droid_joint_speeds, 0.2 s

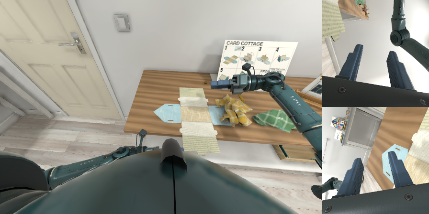R joints 42 46 -34 76 -57 69 -22, 554 -210 182, 22 92 -31, 53 -38 -75, 40. L joints 9 42 -65 120 -33 14 -55, 263 -51 98, 19 -98 3, -39 -5 92, 40. Torso joints 421. Base. Head 4 49. Camera 107 6 525, 65 5 -76, 8 -100 0

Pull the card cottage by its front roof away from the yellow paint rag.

[0.10, -0.48, -0.04, -0.72, 0.45, 0.05, 0.69, 0.63, -1.28, -0.52, 0.96, -0.30, 0.44, -0.09, -0.28, 0.64, 0.000, 0.000, 0.000, 0.00, 0.00, 0.00]
